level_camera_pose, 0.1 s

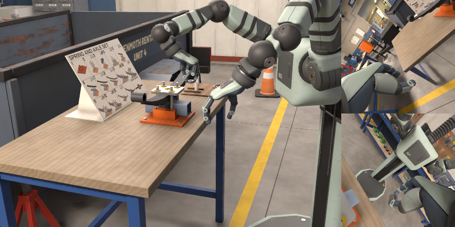R 61 400 1479, 4 100 0, 99 -3 -17, 7, tips 13 26 104, 13 53 105, 6 38 52, -9 36 46. L 126 390 1036, 0 100 1, 99 0 -17, 40, tips 37 -22 103, 17 -75 105, 6 -75 107, -11 -74 102. Base. Camera 1388, -1 34 94, 100 3 0
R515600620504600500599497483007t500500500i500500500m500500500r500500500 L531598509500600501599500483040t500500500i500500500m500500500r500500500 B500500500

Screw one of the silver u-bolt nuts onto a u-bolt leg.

R515600620504600500599496483000t501509497i502491497 Li500501500m500501500r500499500 B544501466
